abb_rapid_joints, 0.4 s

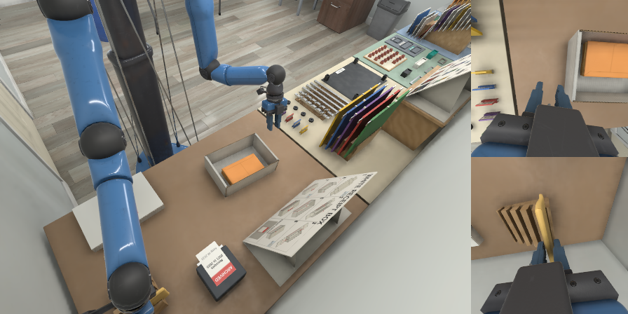R joints 24 56 31 -11 -84 -107, 655 -524 162, -3 -20 -98, 99 -12 0, 18. L joints 12 1 114 10 -100 -30, 485 262 132, 28 -11 -95, -36 -93 0, 28. Torso joints 720. Base. Camera 833 -425 914, -36 46 -81, 72 69 7
T_ROB_R: MoveAbsJ [24.4,56.1,31.2,-11.4,-83.8,-106.6], vmax, fine, tool0;
T_ROB_R: g_MoveTo 18.4;
T_ROB_L: MoveAbsJ [11.8,1.5,113.9,9.8,-100.2,-29.9], vmax, fine, tool0;
T_ROB_L: g_MoveTo 27.7;
Set_torso [720.1];
Set_base [0.0,0.0,0.0];

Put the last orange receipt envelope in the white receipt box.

T_ROB_R: MoveAbsJ [24.4,55.9,31.2,-11.4,-83.6,-106.6], vmax, fine, tool0;
T_ROB_R: g_MoveTo 0.4;
Set_base [0.0,0.1,0.0];
